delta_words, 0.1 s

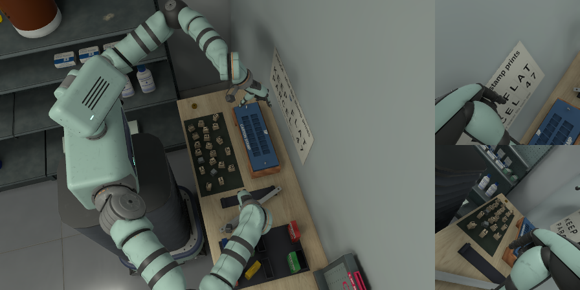R 36 1143 356, 0 100 1, -16 -1 99, 60, tips 13 -11 103, 13 88 104, 5 36 63. L 84 982 647, -8 100 -3, -100 -8 -4, 60, tips 13 11 103, 13 -88 104, 5 -37 63. Base. Camera 1321, -4 89 45, 100 4 0

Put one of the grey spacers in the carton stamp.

R right 0 open 1t500500500i501501500m500500500 L left 28 down 67 away 43 tipnear 1 cw 5 tipright 1 close 1t500500500i501499500m500501500 B500500500
